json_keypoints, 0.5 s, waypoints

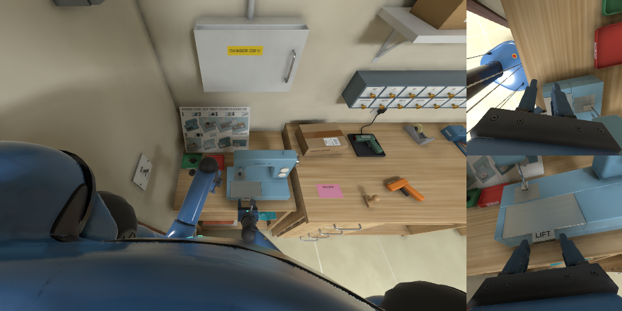R 373 19 865, 74 20 -64, 26 -97 0, 60. L 379 191 949, 0 0 -100, 99 -14 0, 30. Base. Head 15 57. Camera 98 18 1744, 52 14 -84, 25 -97 0
{"right": {"points": [283.6, -4.5, 941.8, 362.3, 57.7, 864.8, 382.8, -19.6, 864.8]}, "left": {"points": [379.5, 191.0, 1068.7, 404.2, 187.3, 948.7, 354.7, 194.3, 948.8]}, "base": [0.0, 0.0, 0.000], "head": [0.256, 1.002]}

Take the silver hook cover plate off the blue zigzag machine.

{"right": {"points": [293.0, -2.6, 933.2, 376.6, 40.7, 856.1, 387.0, 2.1, 856.1]}, "left": {"points": [379.5, 190.9, 1068.7, 404.1, 187.2, 948.7, 354.6, 194.2, 948.8]}, "base": [-0.1, 0.0, 0.000], "head": [0.254, 1.001]}
